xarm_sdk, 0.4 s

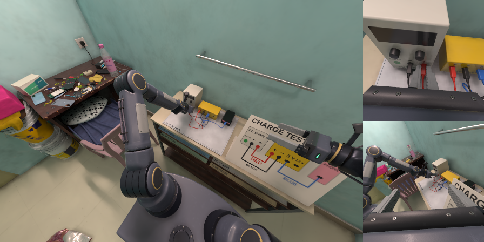R 405 -155 1074, 32 91 -27, 87 -40 -30, 110. L 637 277 776, 75 -7 -66, -9 -100 0, 10. Base. Camera 39 36 1435, 54 29 -79, 47 -88 0
right.set_servo_cartesian([404.8, -155.0, 1074.3, -132.6, -66.2, 20.3])
right.set_gripper_position(850)
left.set_servo_cartesian([636.8, 276.7, 775.8, 179.8, -48.9, -4.7])
left.set_gripper_position(77)
base.move(0.0, 0.0, 0.0)

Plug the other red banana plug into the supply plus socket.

right.set_servo_cartesian([404.4, -155.1, 1074.3, -132.6, -66.2, 20.4])
left.set_servo_cartesian([633.7, 277.1, 780.2, 179.8, -49.0, -4.7])
left.set_gripper_position(174)
base.move(-0.1, 0.0, 0.0)
